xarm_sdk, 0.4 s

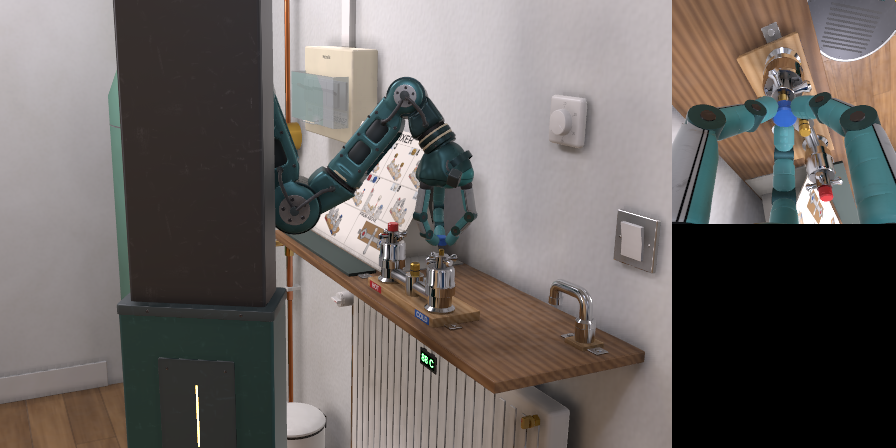R 105 -357 1101, 1 0 -100, 36 93 1, 14, tips 0 -15 152, 14 8 152, -13 8 151. Base. Camera -1248 -334 1458, 96 11 -24, 12 -99 0
arm.set_servo_cartesian([105.2, -357.2, 1101.2, 179.6, 0.5, 159.1])
arm.set_gripper_position(81)
arm.move_thumb(0.0, -14.9, 151.7)
arm.move_index(13.6, 7.8, 151.6)
arm.move_middle(-13.4, 7.7, 151.3)
base.move(0.0, 0.0, 0.0)

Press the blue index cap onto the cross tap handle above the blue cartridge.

arm.set_servo_cartesian([103.9, -358.6, 1100.0, 180.0, 0.3, 159.0])
arm.set_gripper_position(87)
arm.move_thumb(0.0, 9.9, 136.6)
arm.move_index(-16.4, -10.2, 128.6)
arm.move_middle(16.1, -9.3, 128.8)
base.move(0.1, 0.0, 0.0)
